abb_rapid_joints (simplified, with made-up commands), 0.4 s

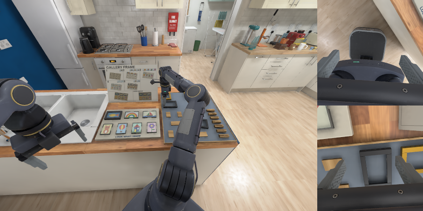R joints 67 44 55 54 -53 87 -67, 438 -623 86, 1 1 -100, 66 -75 0, 90. L joints -48 24 -5 79 -13 91 44, 377 -6 281, 0 0 -100, 0 -100 0, 110. Torso joints 534. Base. Head -50 42. Camera 26 -67 644, 48 -57 -67, -77 -64 0
T_ROB_R: MoveAbsJ [66.6,44.4,54.8,53.8,-52.7,86.6,-67.0], v10, fine, tool0;
T_ROB_R: g_MoveTo 89.9;
T_ROB_L: MoveAbsJ [-47.7,23.8,-5.1,79.2,-12.5,90.9,44.1], v10, fine, tool0;
T_ROB_L: g_MoveTo 110.0;
Set_torso [533.9];
Set_base [0.0,0.0,0.0];
Set_head [-50.0,42.2];

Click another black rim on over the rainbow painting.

T_ROB_R: MoveAbsJ [70.2,47.1,55.7,49.0,-54.4,86.9,-73.3], v150, fine, tool0;
T_ROB_L: MoveAbsJ [-47.6,23.8,-5.1,79.3,-12.5,90.9,44.1], v10, fine, tool0;
Set_base [0.0,-0.1,0.0];
Set_head [-49.9,42.2];
